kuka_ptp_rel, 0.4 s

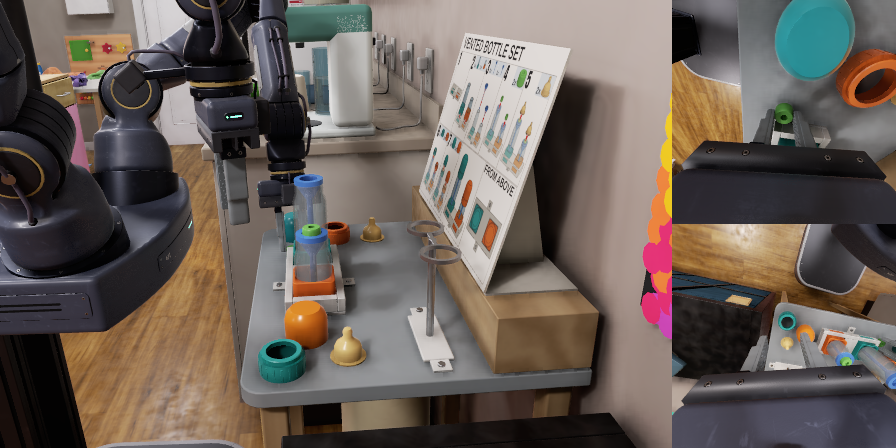R joints -11 -1 -15 121 -23 61 -13, 325 -283 232, 0 0 -100, -34 94 0, 46. L joints 20 50 32 126 -79 30 -3, 355 91 25, 4 -24 -97, 98 17 -1, 26. Torso joints 538. Base. Camera 440 -873 432, 0 93 -36, 100 -1 -3

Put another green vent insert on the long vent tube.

L: PTP_REL {A1 0.95, A2 -3.08, A3 3.32, A4 0.54, A5 5.74, A6 2.04, A7 -3.81}
L: GRIP(20.1)
